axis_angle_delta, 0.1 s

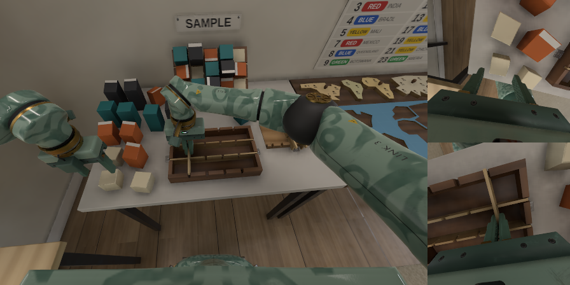R 475 81 45, -14 0 -99, -8 100 1, 4. L 378 316 100, 0 1 -100, 14 -99 -1, 62. Base. Camera 169 0 528, 57 0 -82, -1 -100 0

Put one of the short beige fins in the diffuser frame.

right position: 0.0 0.0 -0.1; gripper: 0.0
left position: 0.0 0.0 0.0
